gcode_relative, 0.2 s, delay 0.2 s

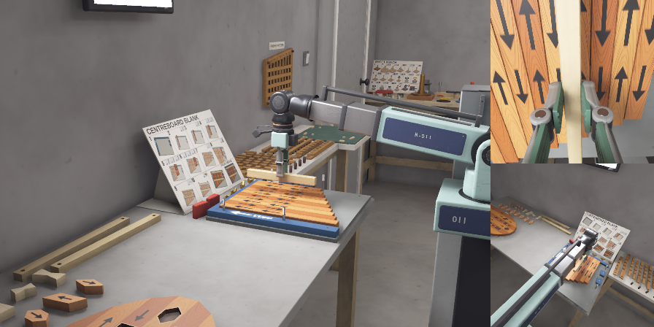R 6 -617 976, 1 0 -100, -100 1 -1, 17. Base. Camera 1554 -31 1440, -88 -41 -26, -42 91 0

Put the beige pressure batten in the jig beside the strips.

G91 G1 X-44.5 Y-1.2 Z-19.5 A0.0 B0.0 C0.0 S8.5
